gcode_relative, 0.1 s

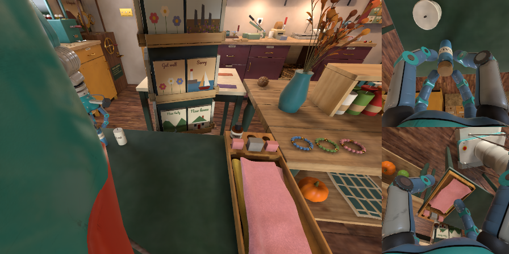R 360 -172 315, 0 2 -100, -57 82 1, 44, tips 0 -29 123, 96 0 109, 0 28 123, -95 0 110. L 109 583 86, 1 1 -100, -6 -100 -1, 33, tips 0 24 123, 24 0 123, 0 -23 124, -23 0 124. Base. Head 52 38. Camera 129 68 398, 48 62 -62, 79 -61 0

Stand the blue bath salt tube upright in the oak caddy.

T1 G91 G1 X0.0 Y0.0 Z0.0 A0.0 B0.0 C0.0 S44.3
T2 G91 G1 X-0.2 Y0.0 Z-0.7 A0.0 B0.0 C0.0 S23.5
T2 M100 (thumb) 0.0 -1.5 0.0
T2 M100 (index) -1.3 0.0 0.0
T2 M100 (middle) 0.0 1.6 -1.0
T2 M100 (ring) 1.6 0.0 -1.0
